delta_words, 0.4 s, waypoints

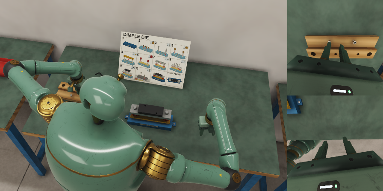R 314 1181 677, 0 100 0, 100 0 3, 49. L -359 1265 989, 0 100 -1, -88 1 47, 27. Base. Camera 1352, 0 79 61, 100 0 0

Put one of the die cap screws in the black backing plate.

L left 72 down 14 away 26 ccw 13 B500500500
